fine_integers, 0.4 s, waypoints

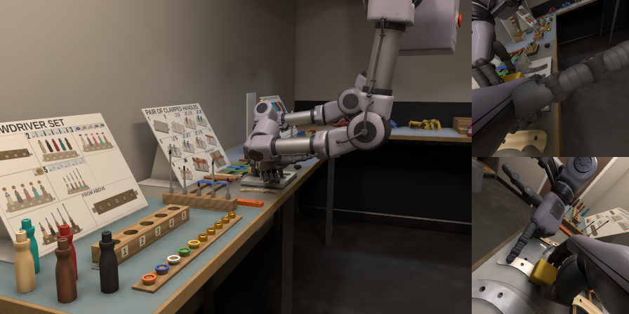R 491 -5 895, 0 1 -100, -13 99 1, 33, tips 12 21 124, 22 69 125, 5 70 125, -12 43 56, -28 40 51. L 372 68 856, -27 -5 -96, -50 86 10, 77, tips 122 -1 32, 31 -148 91, 5 -39 66, -11 -38 59, -27 -36 55. Base. Camera -133 1267 1196, 49 -86 -18, -87 -49 0
49131,-511,89500,-2116,31323,96,3347,1193,2080,12392,2244,6891,12533,500,6963,12458,-1179,4299,5564,-2772,4006,5094,37202,6830,85583,7591,-27664,-372,7730,12211,-122,3214,3094,-14804,9055,500,-3900,6610,-1124,-3775,5895,-2672,-3564,5474,0,0,0

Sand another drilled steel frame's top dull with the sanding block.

50777,-401,88802,-2116,31352,18,1868,1908,6074,10918,2058,4939,11927,500,5059,11740,-1168,4303,5557,-2751,4014,5087,36764,7090,84985,7567,-27543,-975,6361,12227,-107,3218,3007,-13804,10230,500,-4192,6125,-1085,-3707,5865,-2695,-3479,5525,2,-3,-1
